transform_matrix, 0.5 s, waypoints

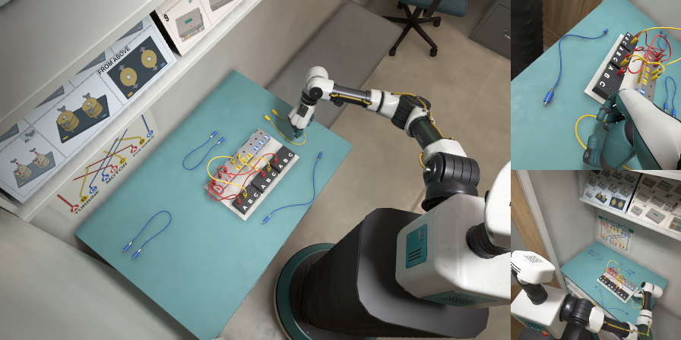R 343 -486 67, -18 -15 -97, 42 88 -21, 14, tips 17 27 106, 17 67 108, 6 43 75, -10 40 66, -22 39 59. Base. Camera 442 261 1272, 4 -41 -91, -98 -20 5
matrix: -0.892 0.416 -0.178 0.343 0.442 0.885 -0.146 -0.486 0.097 -0.209 -0.973 0.067; gripper: 0.014; thumb: 0.017 0.027 0.106; index: 0.017 0.067 0.108; middle: 0.006 0.043 0.075; ring: -0.010 0.040 0.066; little: -0.022 0.039 0.059
base: 0.000 0.000 0.000

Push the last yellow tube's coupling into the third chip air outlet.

matrix: -0.430 0.845 -0.319 0.397 0.902 0.418 -0.109 -0.507 0.041 -0.334 -0.942 0.052; little: -0.021 0.039 0.058
